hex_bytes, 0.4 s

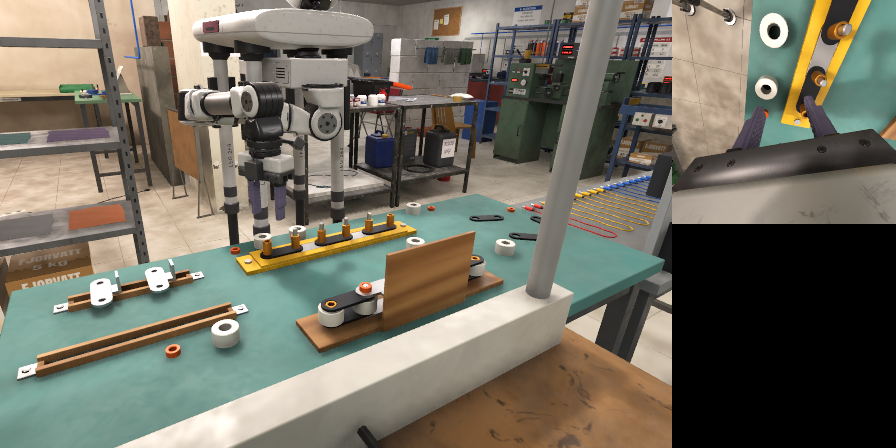R -138 304 806, 0 100 0, 84 0 -54, 55. Base. Camera 399, 1 38 92, 100 -2 0

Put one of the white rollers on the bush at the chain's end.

8636D28A58148105A1808800800800
